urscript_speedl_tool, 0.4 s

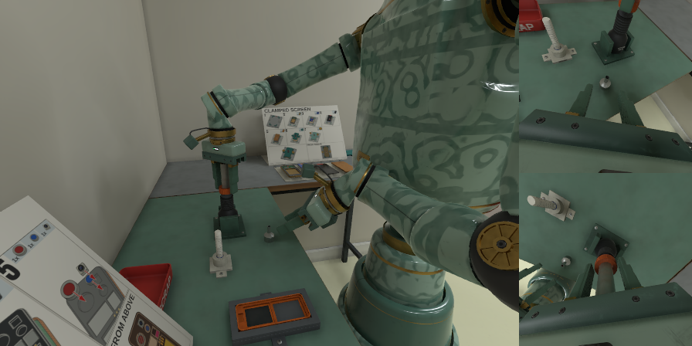R -94 248 604, 0 100 0, -80 0 60, 44. L 58 315 520, -70 64 33, 43 0 90, 46. Base. Camera 374, -1 33 94, 100 2 0

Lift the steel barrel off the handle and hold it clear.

speedl(in_tool([0.001, 0.000, -0.018, 0.00, 0.00, 0.00]), a=5) # right
rq_move(154) # right
speedl(in_tool([0.000, 0.000, 0.000, 0.00, 0.00, 0.00]), a=5) # left
rq_move(148) # left
set_base([0.000, 0.000, 0.000])
